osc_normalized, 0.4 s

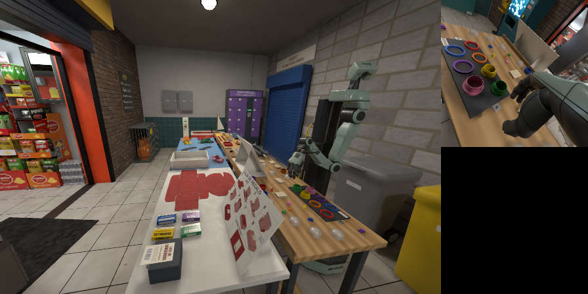R 158 -438 76, 1 0 -100, 50 -87 1, 56, tips 20 18 149, 31 93 150, 8 94 150, -13 49 80. Base. Camera 1046 -1124 565, -95 14 -28, 14 99 2

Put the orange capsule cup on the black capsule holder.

[-0.498, 0.091, 0.002, -0.011, 0.001, -0.441, 0.03, 0.000, 0.000, 0.000, 0.000, 0.000, 0.000, 0.000, 0.000, 0.000, 0.000, 0.000, 0.000, 0.000, 0.000, 0.000]
